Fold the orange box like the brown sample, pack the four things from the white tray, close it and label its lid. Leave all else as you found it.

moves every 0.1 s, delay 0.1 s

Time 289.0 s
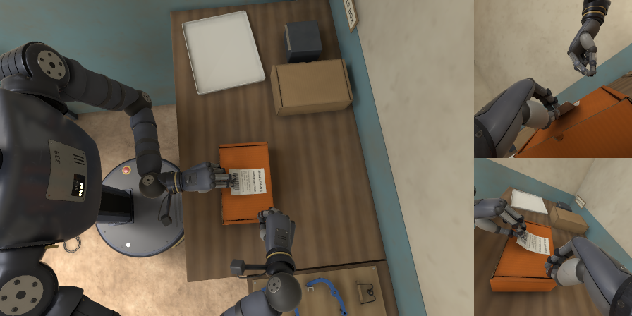C576 R518692255479595523529483594000t515542624i524550625m506550625r490542560l479540555e462670176 L495699280582556511445583493000t515459623i523448624m506447624r490457556l478458551e416713348

R501503523500499499500 L497509500500500498500
R500503523
R499504522500499500500
R499505521
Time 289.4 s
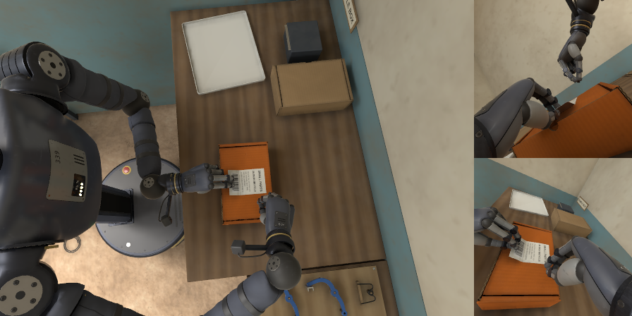C576 R518693265480595523528483595000t515542624i524550625m506550625r490542560l479540555e465672182 L495702280584553511447585493000t515459623i523448624m506447624r490457556l478458551e415713349

R499506520
R498506519
R496507518e504501508
R496508517
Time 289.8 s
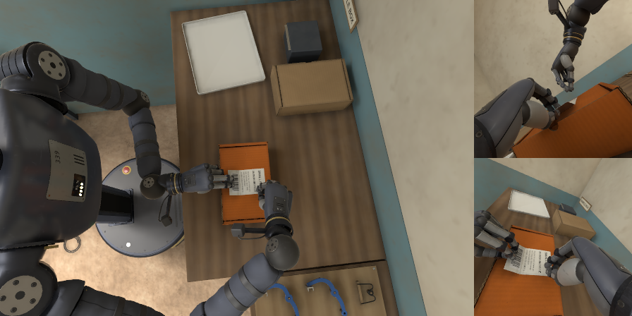C576 R518696274479595523527483595000t515542624i524550625m506550625r490542560l479540555e467673188 L495702280584553511447585493000t515459623i523448624m506447624r490457556l478458551e415713349

R496507516
R497509513
R497510510
R498510506
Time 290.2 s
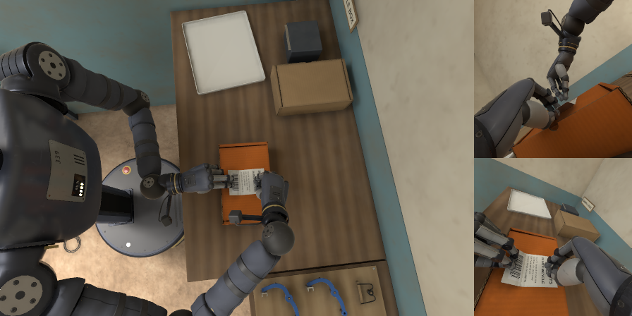C576 R516699281479595523527483595000t515542624i524550625m506550625r490542560l479540555e468675191 L495702280584553511447585493000t515459623i523448624m506447624r490457556l478458551e415713349

R499509503
R500510501m500499499
R499512501
R499512500 L500500500
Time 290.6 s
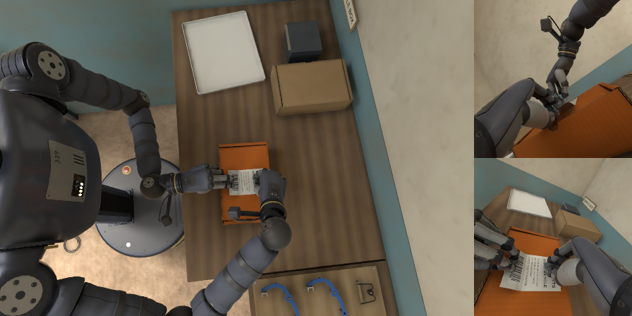C576 R516702283480595523527483595000t515541624i524550625m506548623r490542560l479540555e468676192 L494702280584553511447585493000t515459623i523448624m506447624r490457556l478458551e415713349

R500512500499499501500t501516494i497492497m499495498r499500501
Rt503529486i495486493m499489494r499500500l500500499 L500500500
R500511499t505534481i495482491m498486492r500501498l500500498
Lt500494498i499505498m500504498
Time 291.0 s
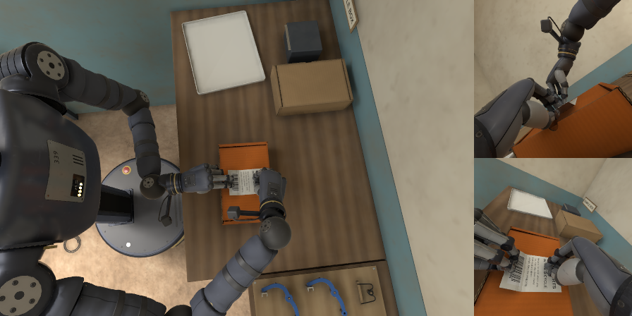C576 R515702283480595523526482595000t515544623i522551625m505547622r490542561l478541555e468676193 L494702280584553511447585493000t515459623i523448624m506447625r490457556l478458551e415713349

Ri499480490r500501497l500501498 Lt500498499i500502499m500501499
Rl500501498 Lt500501500i500499500m500499500
Rt504531482i496481491m498487494r499501498 Lt500502500i500498500m500498500
Lt500503500i500496500m500496500
